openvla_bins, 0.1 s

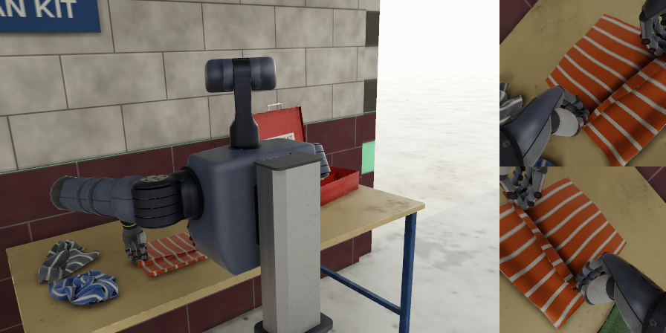R -188 298 1548, 29 95 -12, -67 29 68, 0, tips 17 46 121, 22 59 125, 4 56 123, -13 56 122, -28 58 110. L -379 329 1449, 28 95 -11, 27 -19 -94, 0, tips 15 -50 120, 22 -57 125, 4 -56 124, -12 -56 122, -28 -57 110. Base. Camera 697, -4 -97 -25

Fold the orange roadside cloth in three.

127 127 129 133 127 131 81 127 125 127 127 129 127 128 131 128 128 127 128 129 130 128 127 128 129 134 128 131 74 128 128 128 128 127 128 128 128 128 128 129 127 128 129 128 128 128 128
